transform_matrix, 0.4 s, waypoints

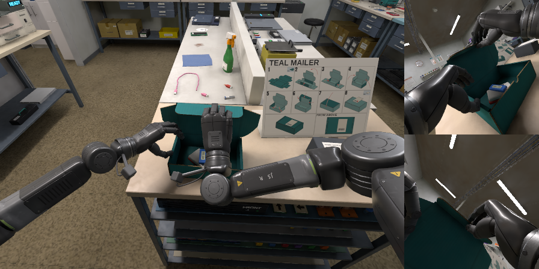R 540 0 207, 98 -6 -20, 21 14 97, 0, tips 16 41 124, 21 55 125, 4 52 125, -13 50 122, -27 50 109. L 519 116 96, 38 -55 -75, -61 46 -64, 45, tips 16 -18 121, 21 -78 125, 4 -78 125, -12 -79 122, -27 -81 109. Base. Head 3 42. Camera 81 5 551, 73 4 -68, 5 -100 0
right matrix: 0.025 0.208 0.978 0.540 0.988 0.144 -0.055 0.000 -0.152 0.968 -0.202 0.207; gripper: 0.000; thumb: 0.016 0.041 0.124; index: 0.021 0.055 0.125; middle: 0.004 0.052 0.125; ring: -0.013 0.050 0.122; little: -0.027 0.050 0.109
left matrix: -0.696 -0.610 0.378 0.519 -0.700 0.460 -0.546 0.116 0.159 -0.645 -0.747 0.096; gripper: 0.045; thumb: 0.016 -0.018 0.121; index: 0.021 -0.078 0.125; middle: 0.004 -0.078 0.125; ring: -0.012 -0.079 0.122; little: -0.027 -0.081 0.109
base: 0.000 0.000 0.000
head: 0.053 0.732

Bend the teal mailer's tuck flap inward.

right matrix: -0.006 0.404 0.915 0.520 0.990 0.134 -0.053 0.001 -0.144 0.905 -0.401 0.228; gripper: 0.001; thumb: 0.016 0.039 0.124; index: 0.021 0.056 0.125; middle: 0.004 0.054 0.125; ring: -0.013 0.052 0.122; little: -0.027 0.052 0.109
left matrix: -0.700 -0.613 0.367 0.518 -0.696 0.471 -0.541 0.115 0.158 -0.635 -0.757 0.088; gripper: 0.059; thumb: 0.014 -0.004 0.122; middle: 0.004 -0.079 0.125; little: -0.027 -0.080 0.109
